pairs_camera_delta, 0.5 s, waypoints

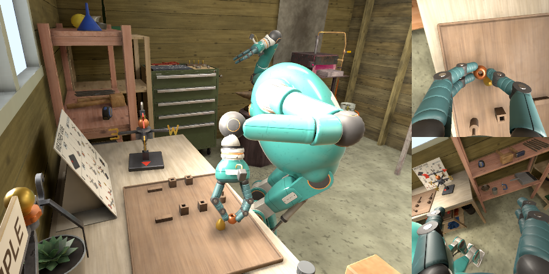R 192 -431 1514, -83 55 -9, -22 -17 96, 126, tips 0 -75 146, 12 74 147, -12 74 147. L 70 204 717, 0 100 2, -99 1 -17, 16, tips 0 19 145, 12 -13 146, -12 -17 146. Base. Camera 525, 2 -93 -37

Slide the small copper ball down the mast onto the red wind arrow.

R: position x=+0 y=+0 z=+0 | L: position x=-54 y=-100 z=+41 rotation rx=-3.5 ry=+12.8 rz=+16.9 grip=-15 thumb thumb_x=+0 thumb_y=-9 thumb_z=-3 index index_x=+0 index_y=+7 index_z=-2 middle middle_x=+0 middle_y=+7 middle_z=-2 | base forward=+0 left=+0 turn_left=+0.0
